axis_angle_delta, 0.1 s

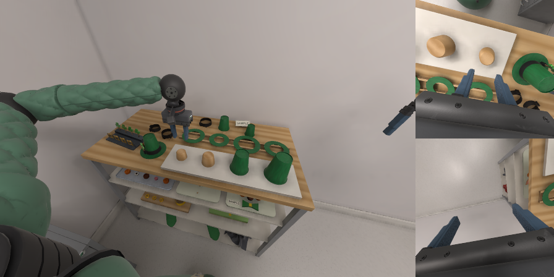R 639 -522 242, 0 0 -100, 0 100 0, 110. L 571 252 135, 1 0 -100, 0 100 0, 43. Base. Head 14 39. Camera 142 20 513, 74 19 -64, 25 -97 0

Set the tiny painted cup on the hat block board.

right position: 0.0 0.0 0.0
left position: 2.1 -2.5 -0.2; rotation: -0.99 -0.10 -0.10 0.2
base: 0.0 0.0 0.0
head: 0.1 0.0
